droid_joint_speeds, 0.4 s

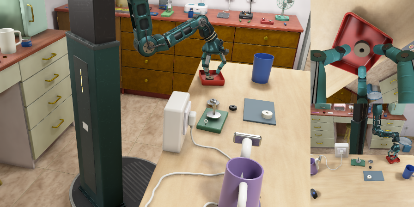R joints 18 3 113 -12 -77 -162, 425 -138 55, 1 0 -100, -79 61 -1, 51, tips 0 -34 153, 29 17 153, -29 17 152. Torso joints 688. Base. Camera -716 -1134 638, 56 69 -46, 78 -62 2

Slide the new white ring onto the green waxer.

[0.54, 0.18, -0.08, 0.14, -0.07, -0.22, 0.65, 0.000, 0.000, 0.000, 0.000, 0.000, 0.000, 0.000, 0.000, 0.000, 0.000, 0.000, 0.000, 0.000]
